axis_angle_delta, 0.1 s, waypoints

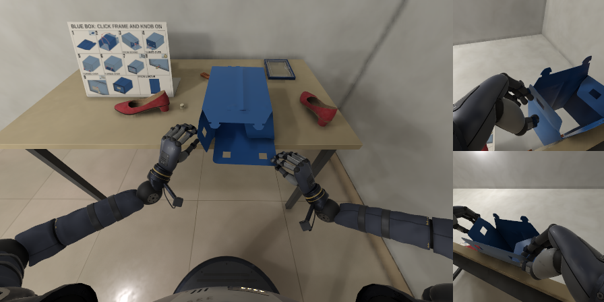R 464 -163 3, 70 70 -14, 9 10 99, 1, tips 15 36 124, 21 53 126, 4 52 126, -13 53 122, -28 55 110. L 515 101 70, 80 -60 -9, -7 5 -100, 28, tips 15 -25 124, 21 -68 126, 4 -68 125, -13 -69 121, -27 -71 110. Base. Head 0 50. Camera 127 0 458, 64 0 -77, 0 -100 0

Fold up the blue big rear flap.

right position: 0.0 0.0 0.0; rotation: 0.04 -0.02 1.00 0.5; gripper: 0.0; thumb: 0.0 0.5 0.0; index: 0.0 -0.2 -0.1; middle: 0.0 -0.2 -0.1; ring: 0.0 -0.2 0.0; little: 0.0 -0.1 0.0
left position: 0.0 -1.0 0.5; rotation: 0.03 0.02 1.00 1.1; gripper: 2.8; thumb: 0.0 0.0 0.0; middle: 0.0 0.0 0.0; ring: 0.0 0.0 0.0; little: 0.0 0.1 -0.1
base: 0.0 0.0 0.0
head: 0.2 0.0
